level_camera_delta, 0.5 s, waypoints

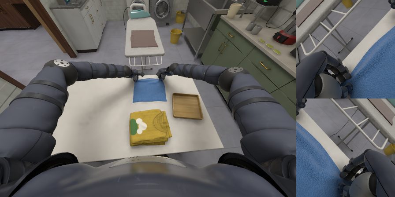R 107 606 583, -4 100 3, -36 -4 93, 10, tips 16 37 123, 21 61 125, 4 63 125, -12 58 122, -27 60 109. L -100 607 570, 2 100 3, -19 4 -98, 7, tips 16 -39 122, 21 -61 124, 4 -62 124, -12 -60 122, -28 -61 109. Base. Head 0 57. Camera 623, 0 84 54, 100 0 0

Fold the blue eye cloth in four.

R502503498500500500491t500505499i500495499m500495499r500497500l500497500 L499502498500500500493t501491498i499506499m500505499r500502500l500502500 B500500500 E499500
